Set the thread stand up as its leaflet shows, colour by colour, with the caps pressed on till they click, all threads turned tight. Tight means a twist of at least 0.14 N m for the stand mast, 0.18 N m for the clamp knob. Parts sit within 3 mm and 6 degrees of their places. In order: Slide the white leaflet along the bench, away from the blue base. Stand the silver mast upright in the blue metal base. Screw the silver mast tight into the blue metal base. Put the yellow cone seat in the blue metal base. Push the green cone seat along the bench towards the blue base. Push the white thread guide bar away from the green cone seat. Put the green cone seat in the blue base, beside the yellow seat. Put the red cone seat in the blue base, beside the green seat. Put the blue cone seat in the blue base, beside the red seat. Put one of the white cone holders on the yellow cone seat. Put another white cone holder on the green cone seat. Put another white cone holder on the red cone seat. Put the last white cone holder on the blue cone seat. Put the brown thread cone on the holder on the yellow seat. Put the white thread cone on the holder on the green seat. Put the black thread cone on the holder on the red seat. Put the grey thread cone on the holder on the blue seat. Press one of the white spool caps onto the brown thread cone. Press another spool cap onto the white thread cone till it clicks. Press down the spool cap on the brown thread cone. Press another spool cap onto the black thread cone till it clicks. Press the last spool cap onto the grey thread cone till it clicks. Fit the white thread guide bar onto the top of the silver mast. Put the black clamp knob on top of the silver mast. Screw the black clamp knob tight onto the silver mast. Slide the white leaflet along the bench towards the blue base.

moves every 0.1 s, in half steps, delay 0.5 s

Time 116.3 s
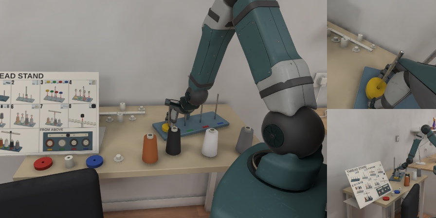C526 R512625460469595499495500600052t515510625i524578626m507577624e549496400

Rm499509502
Rm499508501
hold
hold
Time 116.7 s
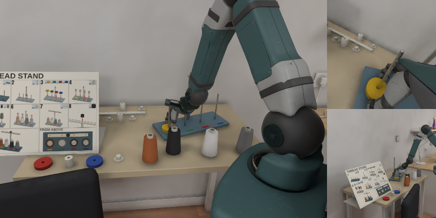C526 R512625459469595499495500600063t515506625i524585626m507582624e549496400

R496484501
R494460500501498498500
R486432504503492497500m500498501
R479418506505486491500t500492500i500509500m500504500
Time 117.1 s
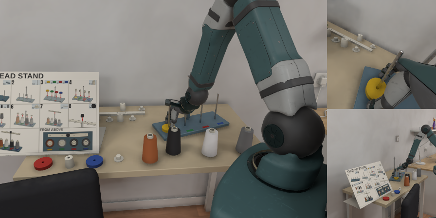C526 R512625459469595499495499600065t515507625i524586626m506588625e549496399

R468428509508476488500t500481498i500520499m500515500
R461452511511470484500
R458474515513468483500
R460484515514468481500
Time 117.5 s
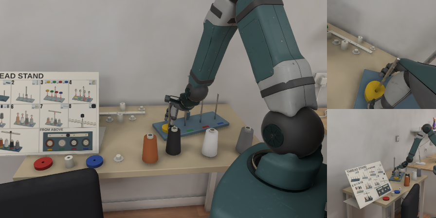C526 R511618460470595499492499600066t515507625i524586626m506591626e551492394

R461492513514468481500
R463496514516468482500
R463498514516468482500
R463498514516468482500
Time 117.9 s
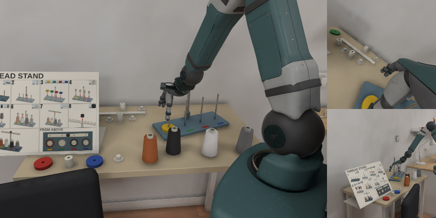C526 R505607462480598501474494596096t515489623i524606624m506605626e552488388

R464498515516468482500
R464498516516468482500
R464500515516468482500
R464500515518470482500
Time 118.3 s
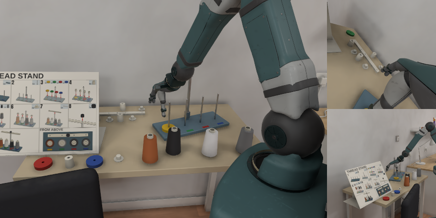C526 R497606466492599508451489586096t515488623i524606624m506606626e548490389

R464500515518470482500
R466500517518470482500
R466500517518470480500
R466500517518470480500
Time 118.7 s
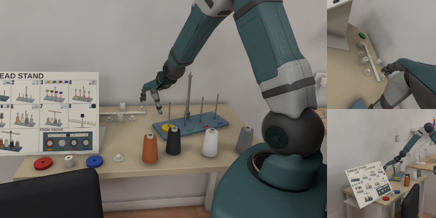C526 R491605469503598519431488572096t515488623i524606624m506606626e545492391

R463500518520470481500
R463502518520470481500
R463502518520470481500
R463500520520472483500
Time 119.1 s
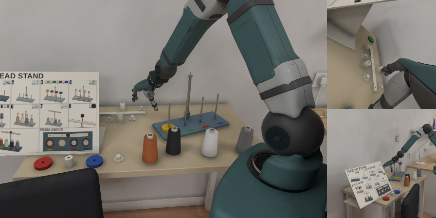C526 R484605473510594533416491554096t515488623i524606624m506606626e541495394

R462500522520472483500
R462502522520472481500
R460502524520472481500
R460500524522472482500
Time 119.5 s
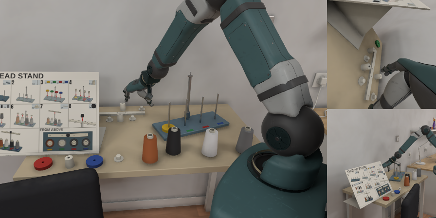C526 R477605478514587548406497533096t515488623i524606624m506606626e537498396

R459500527522472482500
R458502529522472482500
R456502531523472480500
R453502532523472480500
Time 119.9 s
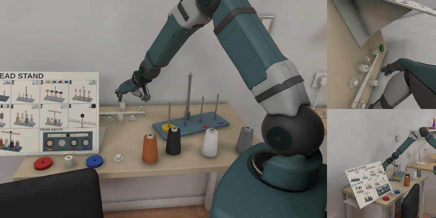C526 R469605483514577562401507514096t515488623i524606624m506606626e533502398

R448500535522474482500
R445502538524474482500
R441502543524474482500
R438502548524474482500
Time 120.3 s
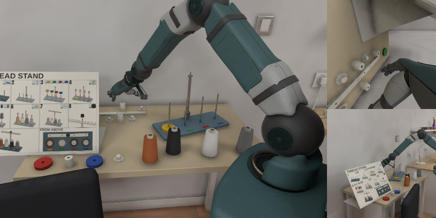C526 R460605490510564576402520496096t515488623i524606624m506606626e528508401

R437502550522478483500
R440502547519480485500
R451500538514486489500
R465498527508490494500
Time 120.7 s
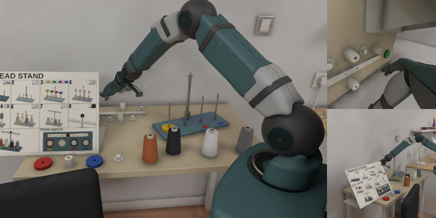C526 R449605499503550587408535483096t515488623i524606624m506606626e523517405

R481498513505496497500
hold
R498500499
R498500499500500500500
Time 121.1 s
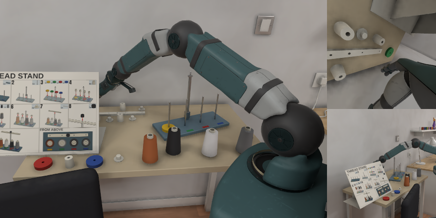C526 R437605509495539592415547476096t515488623i524606624m506606626e517531410

hold
hold
Rt501500500
Rt517510503i500507497m500503499
